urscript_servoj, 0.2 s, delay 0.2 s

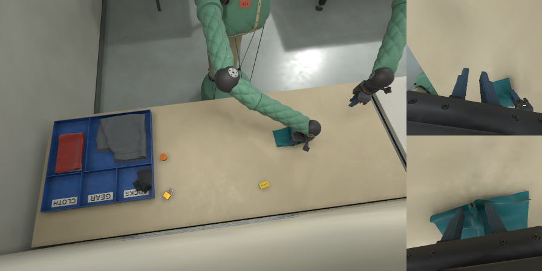R joints 88 13 -113 69 -83 67 -113, 915 21 29, -1 0 -100, -22 -98 0, 40. L joints 109 45 -120 93 -78 73 -90, 854 312 223, 0 0 -100, 74 -67 0, 22. Torso joints 718. Base. Camera 1153 -619 1237, -36 11 -93, 33 94 -2
servoj([1.5345, 0.2342, -1.9701, 1.1963, -1.4537, 1.1751, -1.9766]) # right
rq_move(163) # right
servoj([1.8957, 0.7888, -2.0978, 1.6180, -1.3602, 1.2665, -1.5688]) # left
rq_move(204) # left
set_torso([0.718])
set_base([0.000, 0.000, 0.0000])

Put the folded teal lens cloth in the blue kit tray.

servoj([1.5459, 0.2588, -1.9789, 1.2834, -1.4767, 1.1631, -1.9125]) # right
set_base([0.000, 0.000, -0.0002])
